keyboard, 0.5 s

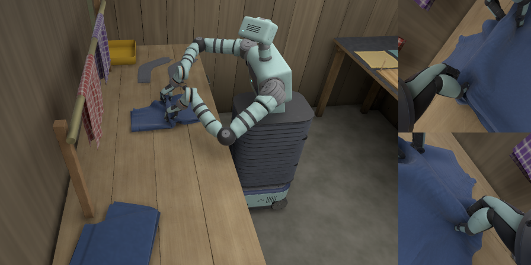R -154 1070 1497, 0 100 0, -96 0 -28, 5, tips 13 25 105, 18 42 105, 3 43 106. L -108 1070 1327, 0 100 0, 100 0 1, 0, tips 17 -47 97, 17 -60 105, 5 -54 106. Base. Camera 1893, 2 66 75, 100 -4 0

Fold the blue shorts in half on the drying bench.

R> r14 x5 L> a1 r14 w1 middle 0 2 0
